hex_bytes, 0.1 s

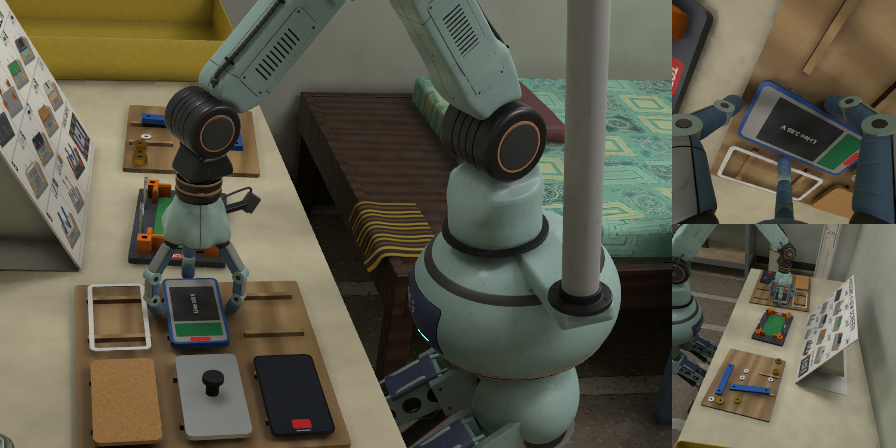R -109 810 1276, 0 100 0, 21 0 -98, 97, tips 0 -57 147, 49 29 147, -49 29 147. Base. Camera 837, 5 47 88, 99 -11 0

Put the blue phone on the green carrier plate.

80080080080080080050F800800800800800800800800800800800800
